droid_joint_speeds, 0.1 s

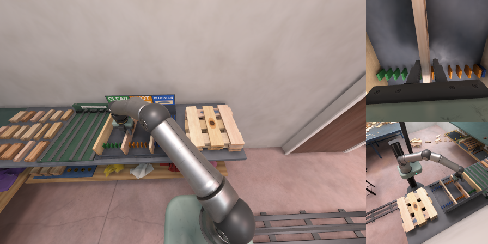R joints -41 59 10 60 -7 59 49, 516 497 79, 0 6 -100, 0 -100 -6, 25. Torso joints 579. Base. Camera 11 148 739, 67 -2 -74, -3 -100 0

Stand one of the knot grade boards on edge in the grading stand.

[0.00, 0.00, 0.00, 0.00, 0.00, 0.00, 0.00, 0.72, 0.000, 0.000, 0.000, 0.00]
